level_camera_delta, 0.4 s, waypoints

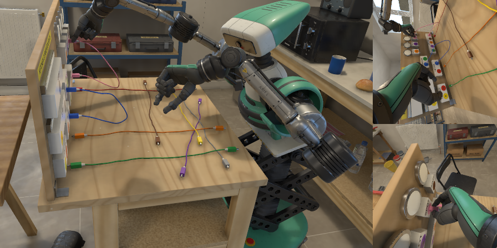R -381 354 1174, -59 72 -36, -16 33 93, 0, tips 9 42 122, 16 63 126, 7 45 62, -10 43 56, -22 42 51. L -29 388 769, -58 71 -40, 57 0 -82, 18, tips 16 -24 125, 15 -70 125, 6 -43 74, -10 -40 66, -21 -39 60. Base. Camera 569, 4 50 87, 100 -9 0

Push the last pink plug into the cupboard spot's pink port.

R493504489500498500500t510529485i508461479m500500500r500500500l500500500 L498502498500500500500t500500500i500500500m500501499r500500500l500500500
